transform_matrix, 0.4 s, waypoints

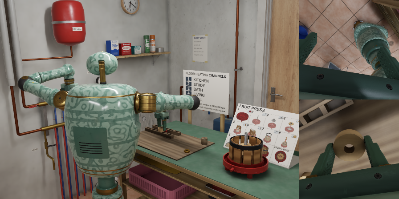R 461 -233 95, 2 0 -100, -71 -70 -1, 53. L 361 376 295, 0 0 -100, 0 -100 0, 110. Base. Camera -1399 -614 714, 95 23 -21, 23 -97 -3
right matrix: 0.704 -0.710 0.020 0.461 -0.710 -0.704 -0.003 -0.233 0.016 -0.012 -1.000 0.095; gripper: 0.053
left matrix: 1.000 0.001 -0.001 0.361 0.001 -1.000 -0.002 0.376 -0.001 0.002 -1.000 0.295; gripper: 0.110
base: 0.000 0.000 0.000

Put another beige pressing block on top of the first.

right matrix: 0.704 -0.710 0.009 0.377 -0.710 -0.704 -0.005 -0.356 0.010 -0.003 -1.000 0.132; gripper: 0.043
left matrix: 1.000 0.001 -0.001 0.361 0.001 -1.000 0.000 0.376 -0.001 0.000 -1.000 0.295
